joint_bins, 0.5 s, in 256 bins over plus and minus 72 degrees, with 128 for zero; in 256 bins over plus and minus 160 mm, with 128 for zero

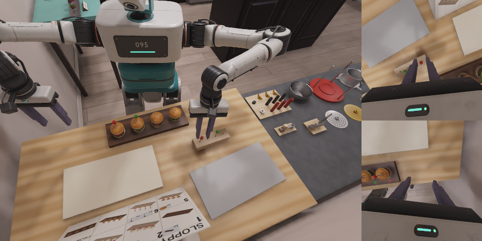R joints 124 65 -108 111 -72 98 -136, 400 -320 168, 0 0 -100, 0 -100 0, 74. L joints 117 54 -108 116 -84 81 -120, 451 232 123, 21 -1 -98, 0 -100 0, 29. Torso joints 338. Base. Camera 774 89 736, -54 8 -84, 7 100 5

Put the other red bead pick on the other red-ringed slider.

128 128 128 128 128 128 128 148 128 129 126 129 127 127 126 58 129 128 128 128
